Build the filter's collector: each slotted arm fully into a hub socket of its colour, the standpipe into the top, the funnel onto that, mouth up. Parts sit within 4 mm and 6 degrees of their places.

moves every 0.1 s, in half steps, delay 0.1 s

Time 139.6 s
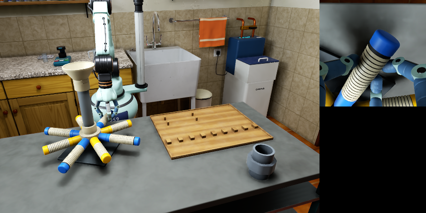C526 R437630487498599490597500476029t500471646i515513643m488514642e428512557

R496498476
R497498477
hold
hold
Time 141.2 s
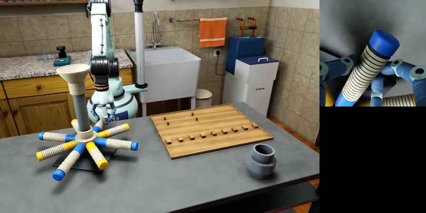C526 R434631477498599490597500476026t500471646i512513642m491514641e428514550

R484498424
R482498420
R482498425
R482498425
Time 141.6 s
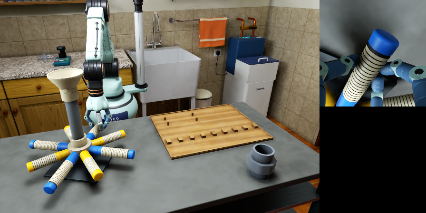C526 R431630462498599490597500476026t500471646i511513642m491514641e428519541

R485498426
R485498426
R481498423
R482498425
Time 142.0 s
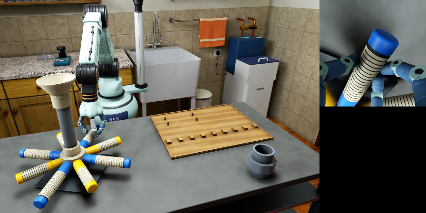C526 R428630451498599490597500476026t500471646i511513642m492514641e427525532

R483498427
R483498427
R482498425
R483498427
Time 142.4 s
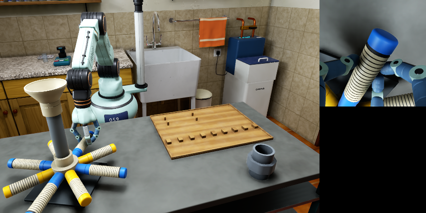C526 R425630438498599490597500476026t500471646i512512642m492514641e425533523

R485498430
R488498442
R490498452
R494498466
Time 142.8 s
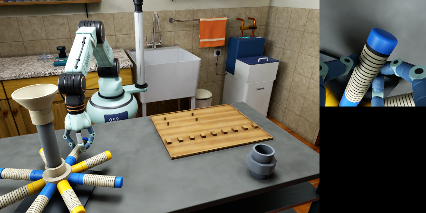C526 R423630428498599490597500476026t500471646i512512642m492514641e424540516

R496498476
hold
hold
hold
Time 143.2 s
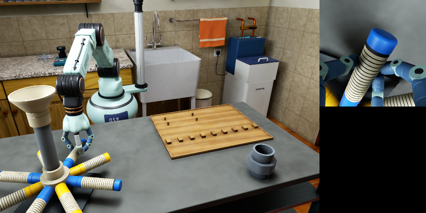C526 R423630427498599490597500476026t500471646i512512642m492514641e424541515

hold
R498498490
hold
hold
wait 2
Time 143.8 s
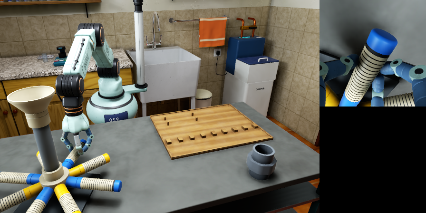C526 R422630426498599489597500477026t500471646i512512642m492514641e424541515

hold
R500500500500500500500t500520493i486488491m512489492
R502500505t500502499i498499499m501499499
R502500505t500498500i502501500m499501500
R501498506t500496499i504501500m497501500
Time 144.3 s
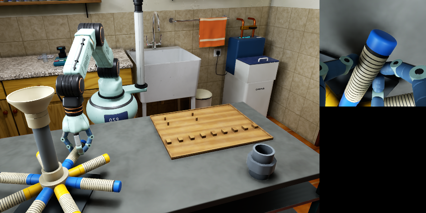C526 R423630426498599489597500477029t500468647i512514642m491516641e424540516

R500490504t500492500i513505502m487505502
R501476506t500483500i525510504m474511504
R502450510t500488500i524509503m474507504
R505428522t500495500i515505502m482503503
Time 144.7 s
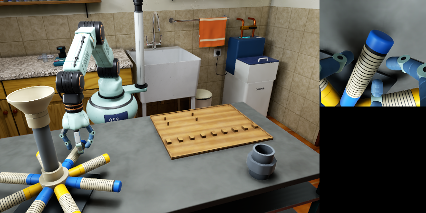C526 R423625428498599489597500477065t500454647i532521646m471523645e424538518

R511418545t500502500i506501501m492499501
R517416569
R521416578
R520422574
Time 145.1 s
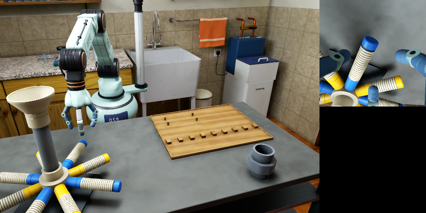C526 R426607441498599489597499477071t500456647i538522647m463522646e425524533

R514444553
R508466529
R502486510m499500500
hold
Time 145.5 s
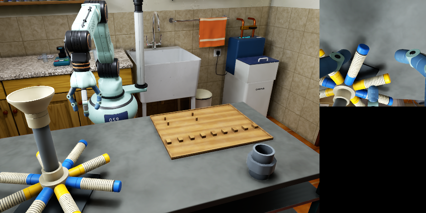C526 R428598449498599489597500477071t500456647i538522647m463522646e426519541

hold
R498496496498502501500
R497492493495502498500
R492480486488504497500
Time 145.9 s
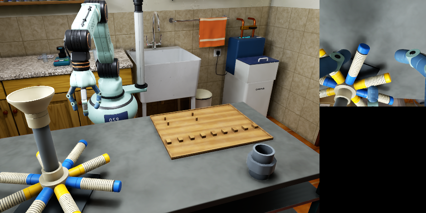C526 R427597447499599486597498475072t500456647i538522647m462522646e426519541

R483466477479506496500
R477454468471508493500
R475446463464508492500
R473444459461510491500
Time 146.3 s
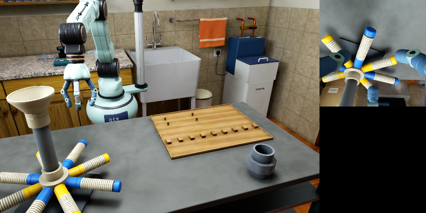C526 R423588441502594467595488472072t500456647i538522647m462522646e424515547

R473442459461510491500
R473442457459510492500
R473444457462510493500
R473444457464510492500
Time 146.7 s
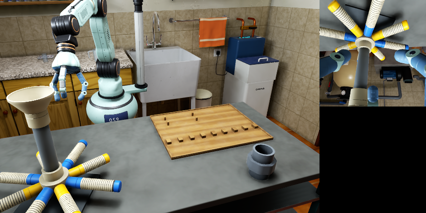C526 R417575431504581441592473470072t500456647i538522647m462522646e422513553

R473450457466510493500
R473464457473508494500
R475476458481504497500
R479488461488502499500
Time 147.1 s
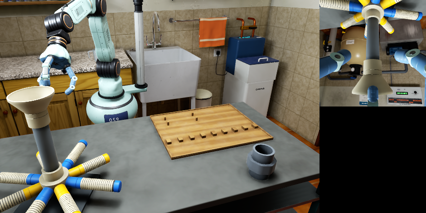C526 R411565420504567426589463472072t500456647i538522647m462522646e421513553

R482496469
R489500481
R496500491
R498498496
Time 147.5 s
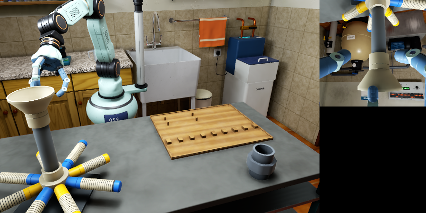C526 R409565416504566425588463472072t500456647i538522647m462522646e420515549

hold
hold
R502502495
R503502488
R504502485
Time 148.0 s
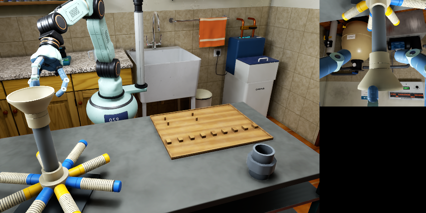C526 R409565415504566425588463472072t500456647i538522647m462522646e420515547

R504502485
R504500489
R503500492
R501500493
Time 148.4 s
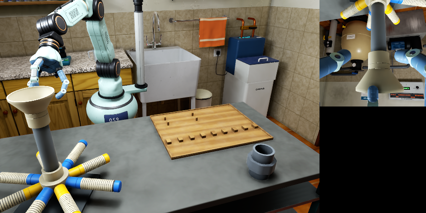C526 R410565412504566425588463472072t500456647i538522647m462522646e419517545

R502500495
hold
Rm499500501
Rm499501501
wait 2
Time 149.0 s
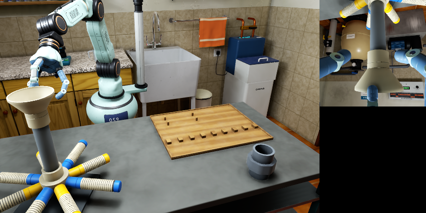C526 R410565412504566425588462472071t500456647i538522647m463521647e419517545

R500502496
R501502493
Rm498502501
R502500495
hold
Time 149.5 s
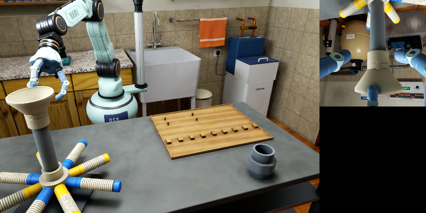C526 R411565411504566425588463472072t500456647i538522647m461522647e419517544

Rm499501500
hold
Rm500500499
R500498500
R499494503
R498488505
R500482500
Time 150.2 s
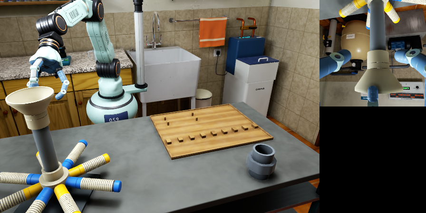C526 R411564411504566425588463472072t500456647i538522647m461522646e419517544

R504480494
R511486484
R514492477
R513502475
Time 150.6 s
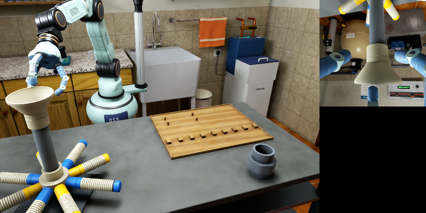C526 R412561409504566425588463472072t500456647i538522647m461522646e420519541

R510512478
R508518488
R503518497
R499512503
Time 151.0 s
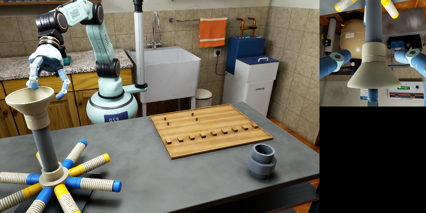C526 R414564405504566425588463472072t500456647i538522647m461522646e420520539

R497506508
R498502510
R500500509m501499500
R499500507m502498500
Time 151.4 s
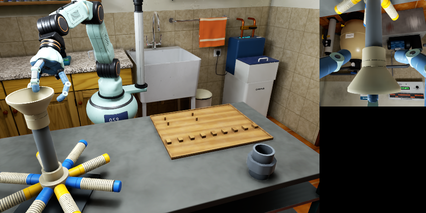C526 R414565406504566425588462472073t500456647i538522647m460523647e420519540

hold
Rm503498500
R501498502
Rm503498500
hold
Rm503498499
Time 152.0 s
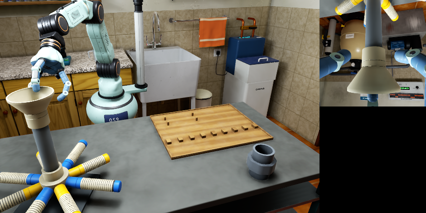C526 R414565407504566425588463472072t500456647i538522647m461522647e420519540

R499500498
R499496494m503498499
R501488493m503498499
R503482497m501499500
R501474502m499501500
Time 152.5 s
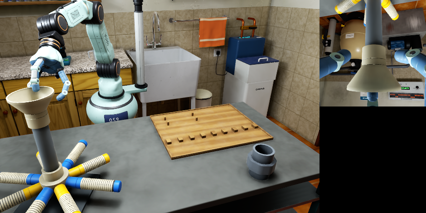C526 R414562406504566425588463472070t500456647i538522647m464520646e420520539

R499470507
R498470521
R496472535
R495476553m499501501
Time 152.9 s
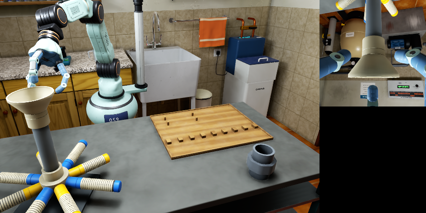C526 R413557409504566425588463472071t500456647i538522647m463521646e420517544

R494484566
R495488574
R495492574
R497496563
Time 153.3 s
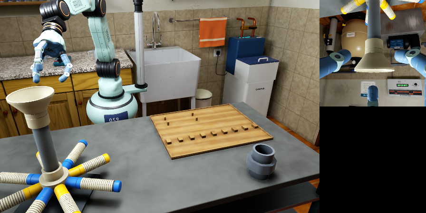C526 R412553424504565425588462472072t500456647i538522647m462522647e422511559

R498498549
R498498531
R498500516
R498500505
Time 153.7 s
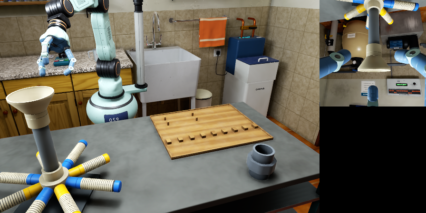C526 R412553434504566425588462472072t500456647i538522647m462522647e423509566

hold
hold
hold
hold
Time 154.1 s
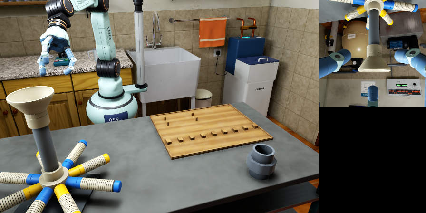C526 R411553434504566425588463472072t500456647i538522647m462522647e422509566

hold
hold
hold
hold
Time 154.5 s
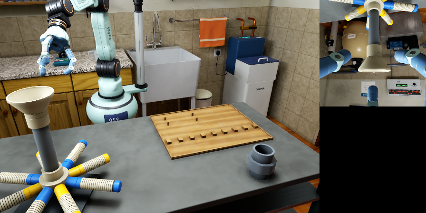C526 R411553434504566425588463472072t500456647i538522647m462522647e422509566

hold
hold
hold
hold
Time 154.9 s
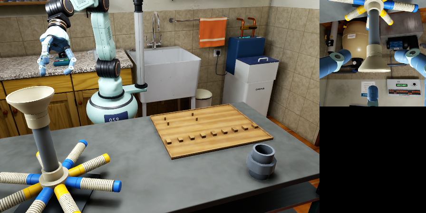C526 R411553434504566425588463472072t500456647i538522647m462522647e422509566

done
